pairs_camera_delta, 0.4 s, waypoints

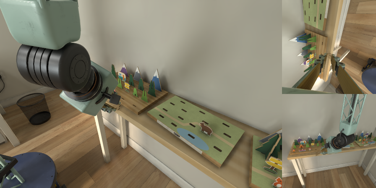R -111 41 577, 11 27 96, -54 82 -17, 20. Camera 1184, 0 -84 -54

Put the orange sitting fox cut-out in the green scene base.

position x=-42 y=+32 z=+22 rotation rx=+23.7 ry=+13.4 rz=-11.4
